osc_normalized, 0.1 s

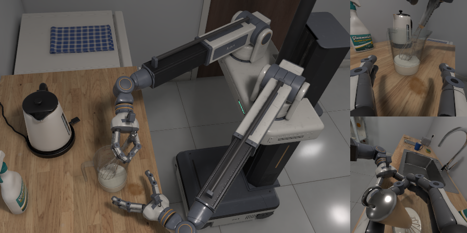R 651 363 206, 7 93 -37, 94 6 33, 0, tips 0 -5 143, 12 3 145, -12 3 145. L 637 401 80, 57 -81 -12, -82 -58 0, 126, tips 0 75 145, 12 -74 147, -12 -74 147. Camera 698 953 1113, -20 -62 -76, -97 20 9

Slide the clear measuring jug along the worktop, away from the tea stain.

[-0.002, -0.001, -0.002, 0.000, 0.000, 0.000, 1.00, 0.000, -0.028, 0.005, 0.000, 0.026, 0.005, 0.000, 0.026, 0.005, 0.000, 0.000, 0.000, 0.000, 0.000, 0.000, -1.00, 0.000, 0.000, 0.000, 0.000, 0.000, 0.000, 0.000, 0.000, 0.000]
